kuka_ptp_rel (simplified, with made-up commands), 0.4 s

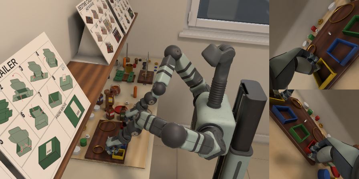R joints 141 10 55 122 52 6 13, 456 -39 39, -1 0 -100, 100 7 -1, 0, tips 13 33 104, 20 45 106, 4 45 105, -8 34 51. L joints 137 39 48 120 53 8 -19, 504 185 39, -1 0 -100, -100 6 1, 0, tips 13 -31 104, 22 -43 105, 4 -43 104, -9 -34 51. Torso joints 534. Base. Camera 321 1165 977, 9 -86 -51, -99 -14 6

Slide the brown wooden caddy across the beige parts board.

R: PTP_REL {A1 2.04, A2 -0.35, A3 1.69, A4 5.33, A5 1.16, A6 0.62, A7 5.21}
R: SET_ring({ring_x 0.0, ring_y 0.0, ring_z -2.2})
L: PTP_REL {A1 2.53, A2 1.55, A3 -0.12, A4 6.19, A5 1.66, A6 1.36, A7 3.89}
L: SET_ring({ring_x 0.0, ring_y -1.0, ring_z -2.2})
